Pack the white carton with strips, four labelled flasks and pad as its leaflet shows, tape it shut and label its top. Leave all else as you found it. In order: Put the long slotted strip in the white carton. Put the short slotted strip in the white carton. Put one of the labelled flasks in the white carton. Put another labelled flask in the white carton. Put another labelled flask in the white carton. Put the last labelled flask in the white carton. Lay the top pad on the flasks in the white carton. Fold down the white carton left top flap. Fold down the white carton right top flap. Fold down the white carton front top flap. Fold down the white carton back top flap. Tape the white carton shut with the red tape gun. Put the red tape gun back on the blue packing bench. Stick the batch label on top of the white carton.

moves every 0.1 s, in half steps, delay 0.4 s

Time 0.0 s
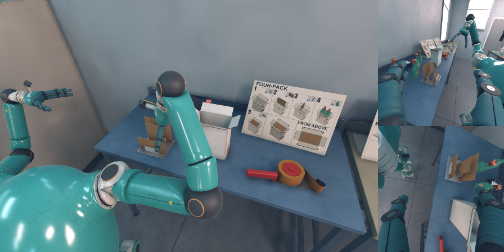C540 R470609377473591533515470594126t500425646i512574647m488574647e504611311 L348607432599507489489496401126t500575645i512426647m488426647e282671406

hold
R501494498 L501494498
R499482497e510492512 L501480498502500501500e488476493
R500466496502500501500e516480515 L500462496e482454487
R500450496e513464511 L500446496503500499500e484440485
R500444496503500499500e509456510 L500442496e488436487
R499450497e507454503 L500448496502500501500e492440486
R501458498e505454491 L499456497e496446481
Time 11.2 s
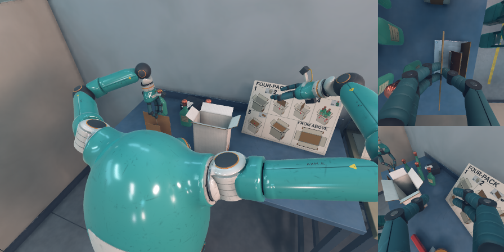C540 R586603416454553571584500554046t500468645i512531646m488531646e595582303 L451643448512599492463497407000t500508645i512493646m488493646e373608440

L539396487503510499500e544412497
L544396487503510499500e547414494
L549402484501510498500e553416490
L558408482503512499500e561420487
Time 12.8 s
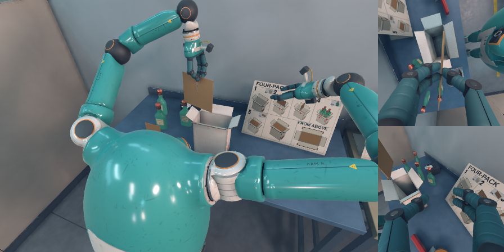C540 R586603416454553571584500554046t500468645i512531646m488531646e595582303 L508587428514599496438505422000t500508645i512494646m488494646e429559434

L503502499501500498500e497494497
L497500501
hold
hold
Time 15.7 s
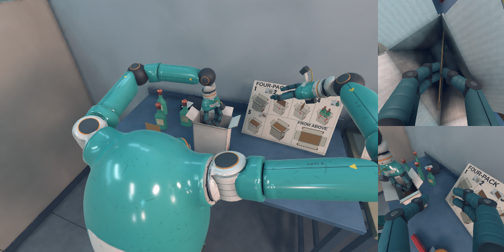C540 R586603416454553571584500554046t500468645i512531646m488531646e595582303 L521644425514599494420507440000t500508645i512494646m488494646e440587443

Lt500505500i500494500m500494500
hold
hold
hold
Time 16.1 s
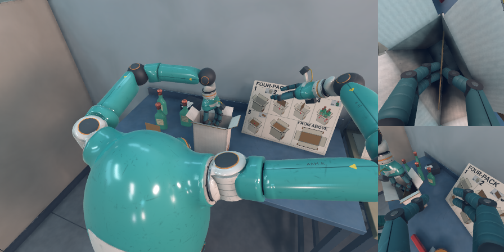C540 R586603416454553571584500554046t500468645i512531646m488531646e595582303 L521644425514599494420507440003t500511645i512491647m488491647e440587443

L500496500
L500468500
L497438501
L481422504500496500500
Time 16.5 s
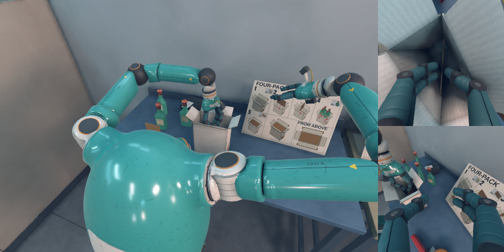C540 R586603416454553571584500554046t500468645i512531646m488531646e595582303 L521644425514599494420507440012t500515645i512486647m488486647e440587443

L459426508497492501500
L429440513497486501500e431464506
L408460516496482500500e408474510
L397478518496480500500e398486510
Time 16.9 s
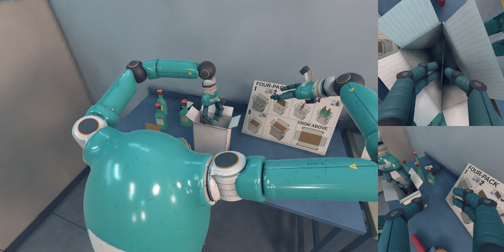C540 R586603416454553571584500554046t500468645i512531646m488531646e595582303 L520635425514599494420507440013t500515645i512486647m488485647e440584442

L394490520497480503500e395496505
L394500520497480503500e393504500
L394504520495480502500e394504492
L394512520495480502500e392512487
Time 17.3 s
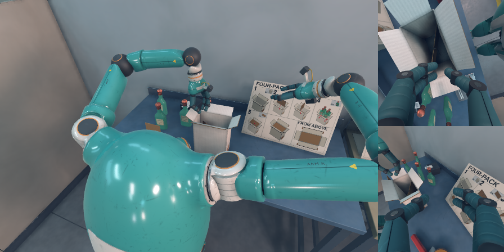C540 R586603416454553571584500554046t500468645i512531646m488531646e595581303 L504624428515599493428506431013t500515645i512486647m488485647e426577444

L394514520497480503500e393510476
L394518520497480503500e394512468
L397526517495480502500e401514462
L402538516495480502500e405518457
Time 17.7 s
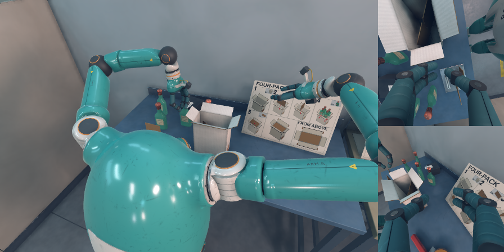C540 R586604416454553571584500554046t500468645i512531646m488531646e595582303 L481624432515599492439503421013t500515645i512486647m488485647e402577444

L407546514495480502500e413516452
L417546511497482503500
L433542509497486503500
L462526505
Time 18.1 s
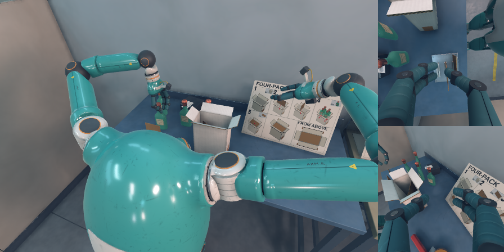C540 R586604416454553571584500554046t500468645i512531646m488531646e595582303 L459629437515598491452500412013t500515645i512486647m488485647e379580438

hold
hold
hold
hold
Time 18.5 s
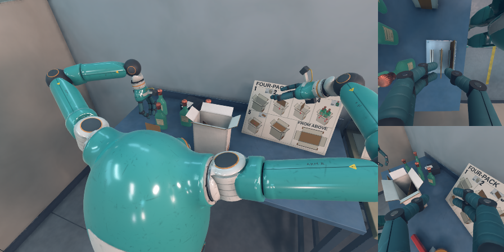C540 R586603416454553571584500554046t500468645i512531646m488531646e595582303 L443638439515598490463496407013t500515645i512486647m488485647e362583429

hold
L503518499t500502500i500498500m500499500
L506538496500498500500
L508546495i500499500
L508546495m500499500
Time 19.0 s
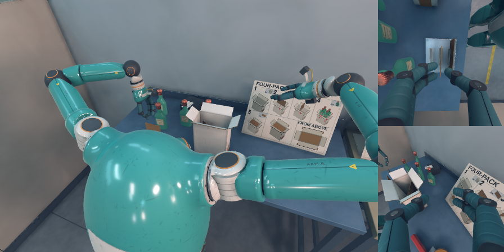C540 R586603416454553571584500554046t500468645i512531646m488531646e595582303 L442639439515598490462496407013t500515645i512486647m488485647e361583428

L507546494
L506542496
L503526497
hold
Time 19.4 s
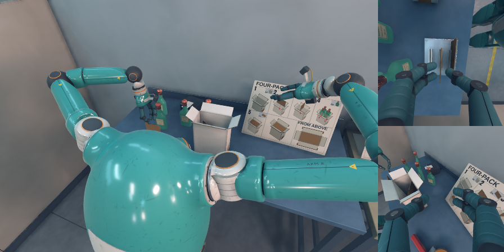C540 R586603416454553571584500554046t500468645i512531646m488531646e595582303 L444646439515598490463496407015t500517645i512484647m488485647e362585429

L500502500
hold
L500500500
hold
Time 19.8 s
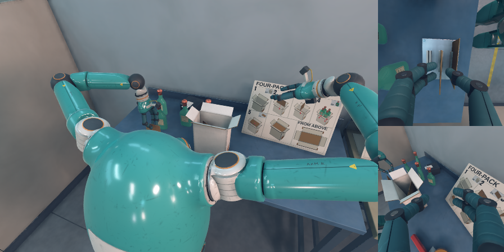C540 R586603416454553571584500554046t500468645i512531646m488531646e595582303 L445653438515598490463496407016t500517645i512484647m488484647e363589431

Lt500495500i500505500m500505500
hold
Lt500495500i500505500m500506500
Lt500495500i500506500m500506500
Lt500495500i500505500m500506500
Lt500495500i500506500m500506500
Lt500495500i500505500
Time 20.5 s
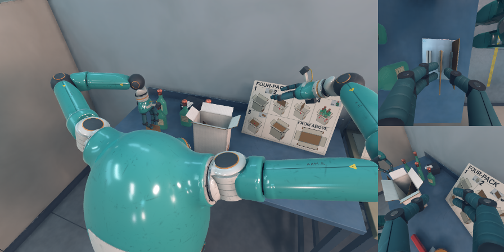C540 R586603416454553571584500554046t500468645i512531646m488531646e595582303 L445653438515598490463496407008t500513645i512488647m488488647e363589431

Lt500495498i500505498m500505498
Lt500489494i500508495m500509495
Lt500484491i500512493m500513493
L500486500m500512494
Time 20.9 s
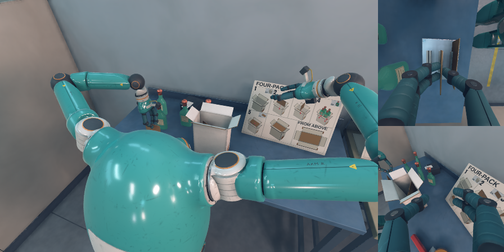C540 R586603416454553571584500554046t500468645i512531646m488531646e595582303 L445653438515598490463496407000t500509646i512492647m488493648e363589431

L500462500t500484492i500512495m500513494
L503440499500498500500e499472491
L507428498500494500500
L516418498502486501500
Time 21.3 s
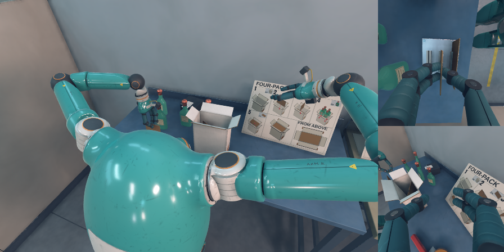C540 R586603416454553571584500554046t500468645i512531646m488531646e595582303 L445653438515598490463496407000t500508645i512494646m488494647e363589431

L529410496502474501500
L541402494502466501500
L543402493504464501500
L545402494504464501500e549452512
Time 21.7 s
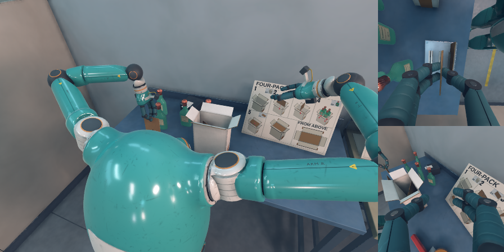C540 R586603416454553571584500554046t500468645i512531646m488531646e595582303 L446640438515598491466497406000t500508645i512493647m488494647e363584430

L550404493504464501500
L557408492502462501500
L566416489503462499500
L575426488504464500500
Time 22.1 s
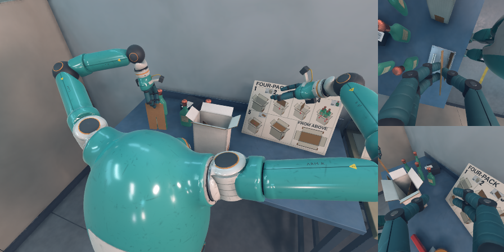C540 R586603416454553571584500554046t500468645i512531646m488531646e595582303 L454619436516599498490499401000t500508645i512493647m488494647e370577432

L586436488504464501500e592444499
L595448487504464501500
L600460485504464501500
L602474485504464500500
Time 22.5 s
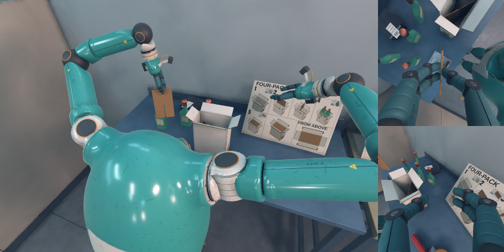C540 R586603416454553571584500554046t500468645i512531646m488531646e595582303 L467600434516599504518501402000t500508645i512493647m488494647e384566434

L606482485504462500500
L606492485503462499500
L604508484503464499500e605484467
L598520484504466501500
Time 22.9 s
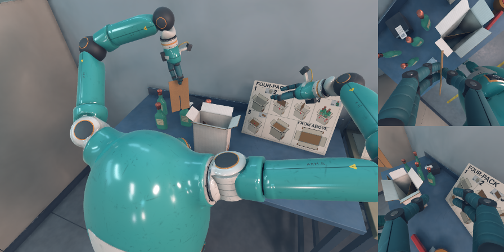C540 R586603416454553571584500554046t500468645i512531646m488531646e595582303 L487589431512599510543504410000t500508645i512493647m488494647e406555433

L587526486504470501500
L561524491503478499500
L529512498
hold
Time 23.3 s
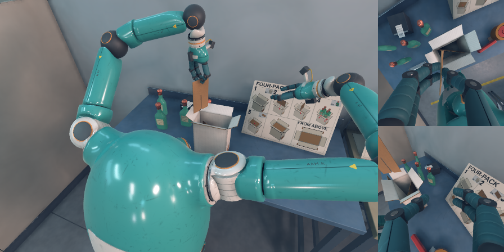C540 R586603416454553571584500554046t500468645i512531646m488531646e595582303 L510589427508599515566506425000t500508645i512493647m488494647e430550427

hold
L498500499
hold
L500504500500502500500t500486493m500512495
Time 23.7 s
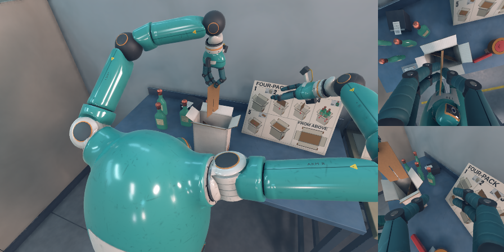C540 R586603416454553571584500554046t500468645i512531646m488531646e595581303 L520592426506598518576507435000t500508645i512493647m488494647e444551421

L500522500500514500500t500487494i500511495m500511495
L503542499498528499500t500489495i500510496m500510496
L504556501499530497500i500509496m500509496
L502562501501524498500t500490495
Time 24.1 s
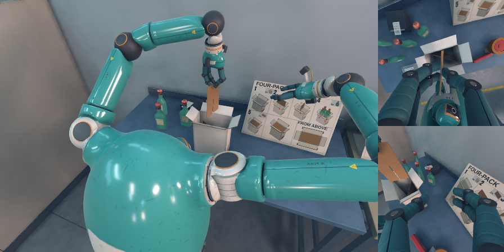C540 R586603416454553571584500554046t500468645i512531646m488531646e595581303 L520592426506598518575507435000t500508645i512493647m488494647e444551422

L500564500500514500500t500490496i500508497
L501562498t500491496m500508497
L500554500e500514511
L500542500
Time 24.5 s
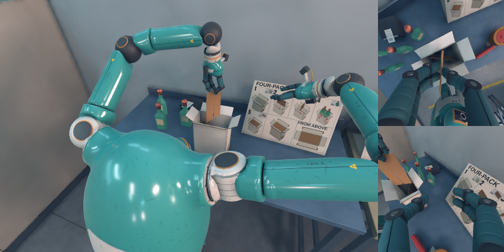C540 R586603416454553571584500554046t500468645i512531646m488531646e595581303 L521602426510598516563506422000t500508645i512493647m488494647e442555426

L500538500
L500542500i500507497
L500550500
L500552500t500491496
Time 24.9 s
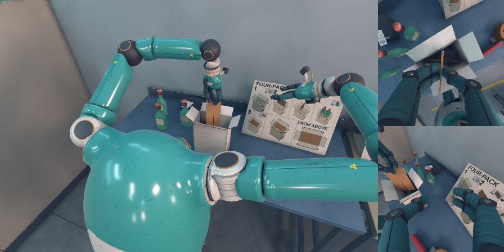C540 R586603416454553571584500554046t500468645i512531646m488531646e595582303 L521614426510598516559507420000t500508645i512493647m488494647e442560430

L500554500
L501552498
L501546498
L500540500
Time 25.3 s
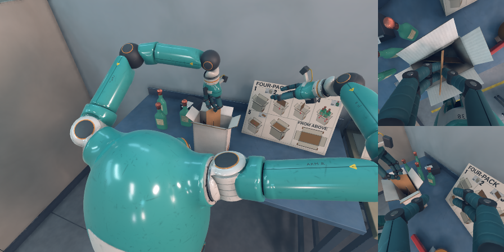C540 R586603416454553571584500554046t500468645i512531646m488531646e595582303 L521624426510598516560506420000t500508645i512493647m488494647e442563432

L500536500
L500532500
L499520502
L499508502
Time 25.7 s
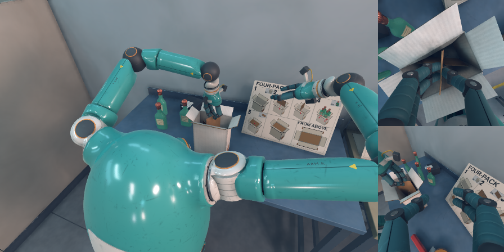C540 R586603416454553571584500554046t500468645i512531646m488531646e595582303 L521634425510598515559507420000t500508645i512493647m488494647e443567434

hold
hold
L500496500500488500500
L499492502500476500500
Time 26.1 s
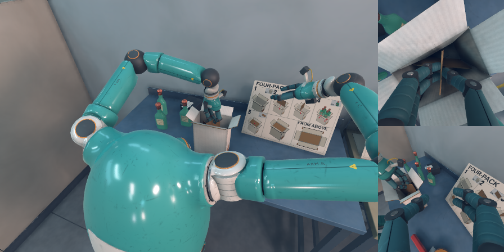C540 R586603416454553571584500554046t500468645i512531646m488531646e595582303 L521639425510598515559506420000t500508645i512493647m488494647e444570435

L500492500500470500500
L498496499500468500500e509486488
L498500499500468500500
L500500500500468500500
L499500502500468500500
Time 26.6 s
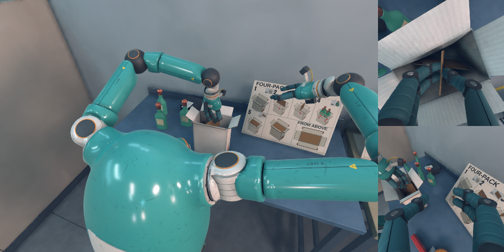C540 R586603416454553571584500554046t500468645i512531646m488531646e595582303 L521638426509598516566506425000t500508645i512493647m488494647e444569435

L500500500500470500500
L500500500500470500500
L500500500500470500500
L500500500500468500500
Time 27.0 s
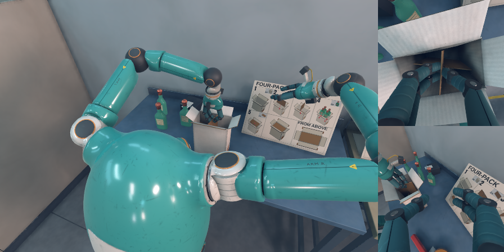C540 R586603416454553571584500554046t500468645i512531646m488531646e595582303 L520638426505598518582506443000t500508645i512493647m488494647e446567432

L500500500500470500500
L500500500500482500500
hold
hold
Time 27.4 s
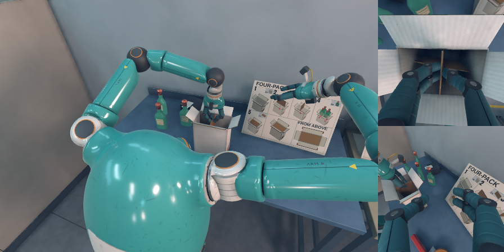C540 R586603416454553571584500554046t500468645i512531646m488531646e595582303 L520638426501598518593506464000t500508645i512493647m488494647e448566431

L500500500500492500500
L500500500500484500500
L500500500500488500500
hold
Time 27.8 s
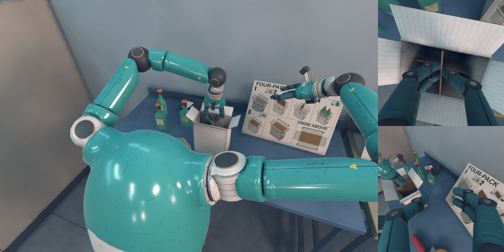C540 R586603416454553571584500554046t500468645i512531646m488531646e595582303 L520638426498598518597506477000t500508645i512493647m488494647e450566430

hold
L500502500500514500500
L500506500500528500500
L500512500500530500500
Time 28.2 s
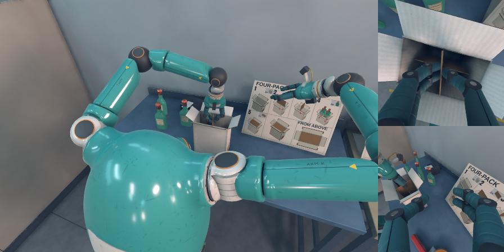C540 R586603416454553571584500554046t500468645i512531646m488531646e595582303 L520638426497598518599506484000t500508645i512493647m488494647e450566429

L500518500500524500500
L500526500500514500500e500508504
L500534500
L499538497500502500500
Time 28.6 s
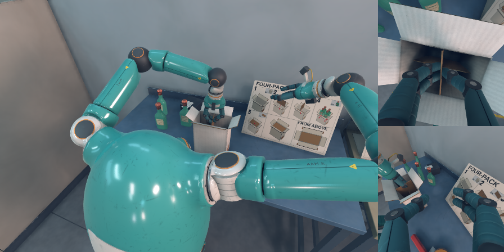C540 R586603416454553571584500554046t500468645i512531646m488531646e595582303 L520638426499598518597506475000t500508645i512493647m488494647e449567430

L499538497
L500526500
hold
hold
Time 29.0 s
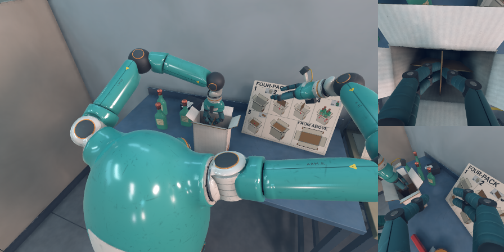C540 R586603416454553571584500554046t500468645i512531646m488531646e595582303 L520643426501598519593506464000t500508645i512493647m488494647e449568431

hold
L498508499499500502500
L500500500500500500500
hold
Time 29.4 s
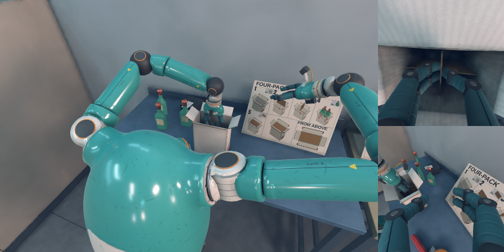C540 R586603416454553571584500554046t500468645i512531646m488531646e595582303 L520647426501598519593506463000t500508645i512493647m488493647e450570432

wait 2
Lt500495498i500504499m500505498
Lt500499500i500501500m500501500
Lt500501500i500499500m500499500
Lt500503500i500498500m500497500
Lt500504499i500496499m500496499
Lt500506500i500494500m500493500
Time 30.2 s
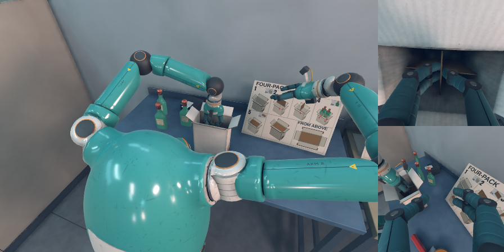C540 R586603416454553571584500554046t500468645i512531646m488531646e595582303 L520647426501598519593506463000t500508645i512493647m488493647e450570432

Lt500507500m500494499
Lt500506501i500497500m500496500
Lt500505501m500499500
Lt500504501
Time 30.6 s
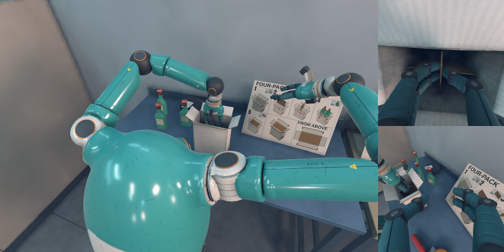C540 R586603416454553571584500554046t500468645i512531646m488531646e595582303 L520647426501598519593506463002t500510645i512491647m488491647e450570432

L500498500
L500492500
L500482500499500502500t500501501
L500474500t500497500
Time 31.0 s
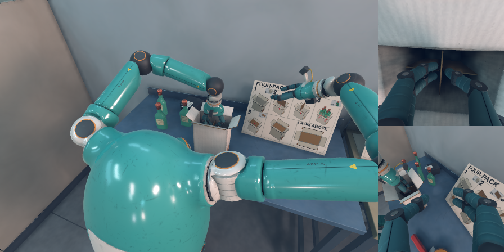C540 R586603416454553571584500554046t500468645i512531646m488531646e595582303 L520647426501598519593506463013t500516645i512486647m488485647e450570432

L500476500
hold
hold
hold
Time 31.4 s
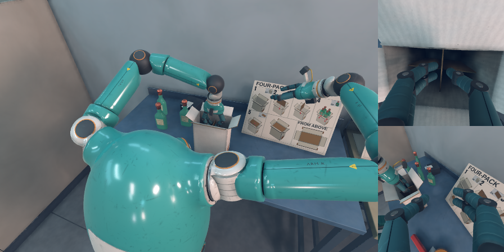C540 R586603416454553571584500554046t500468645i512531646m488531646e595582303 L520644426501598518593506463016t500519646i512486647m488486647e450570432

Lt500499500
Lt500497500i500503500m500504500
Lt500494500i500505500m500506500
Lt500494500i500505500
Lt500494500i500506500m500506500
Lt500494500i500506500m500506500
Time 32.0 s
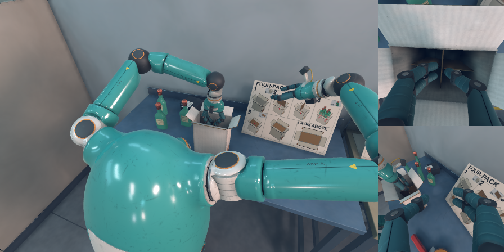C540 R586603416454553571584500554046t500468645i512531646m488531646e595582303 L520642426500598518593506463012t500515646i512486647m488486647e449568432

L499508497t500497499i500503499m500504499
L499520497t500491496i500507497m500508497
L499524497t500487493i500510495m500511495
L498526499t500492497i500506498m500507498
